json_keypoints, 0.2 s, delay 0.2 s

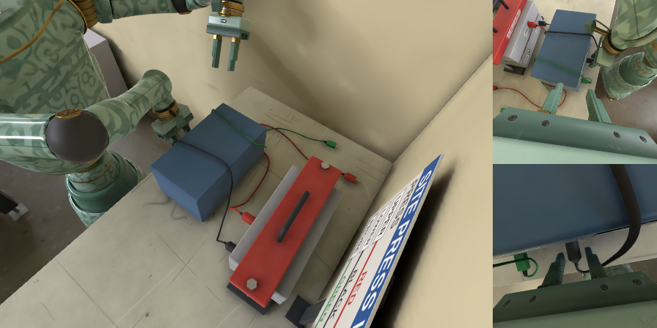R 436 34 49, 33 -12 -94, -40 -92 -2, 38. L 519 189 253, 0 -59 -80, -92 31 -22, 45. Base. Camera 722 -426 742, -10 53 -84, 97 24 3
{"right": {"points": [396.8, 48.9, 161.1, 447.9, 60.7, 49.3, 424.7, 7.3, 48.2]}, "left": {"points": [519.0, 260.3, 349.8, 488.9, 198.8, 246.1, 548.6, 179.0, 260.6]}, "base": [0.0, 0.0, 0.000]}

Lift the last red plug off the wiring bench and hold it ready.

{"right": {"points": [370.2, 59.3, 240.1, 421.3, 71.2, 128.4, 398.1, 17.7, 127.3]}, "left": {"points": [518.8, 260.3, 349.9, 488.7, 199.0, 246.2, 548.4, 179.2, 260.6]}}
